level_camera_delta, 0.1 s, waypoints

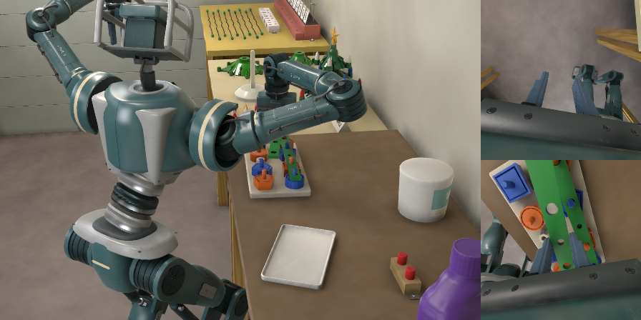R 95 743 1662, 1 100 0, 99 -1 -12, 28. L -420 579 2072, -1 100 0, 83 0 -56, 40. Base. Camera 862, -1 45 89, 100 1 0

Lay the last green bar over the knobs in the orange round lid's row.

R454526486500481501472 L500501500501500499500 B500500500
